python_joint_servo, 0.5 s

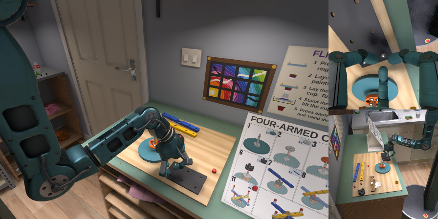R joints -4 -8 113 -24 -72 -143, 388 -19 40, 0 0 -100, -84 54 0, 20, tips 0 -18 137, 16 9 136, -16 9 136. Torso joints 767. Base. Camera 115 -361 547, 51 70 -50, 80 -59 -1
arm.servo_j([-0.075, -0.143, 1.972, -0.412, -1.260, -2.489])
arm.gripper.move(0.020)
arm.move_thumb(0.000, -0.018, 0.137)
arm.move_index(0.016, 0.009, 0.136)
arm.move_middle(-0.016, 0.009, 0.136)
torso.move(0.767)
base.move(0.000, 0.000, 0.000)

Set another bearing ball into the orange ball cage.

arm.servo_j([-0.084, -0.147, 1.897, -0.429, -1.191, -2.447])
arm.gripper.move(0.019)
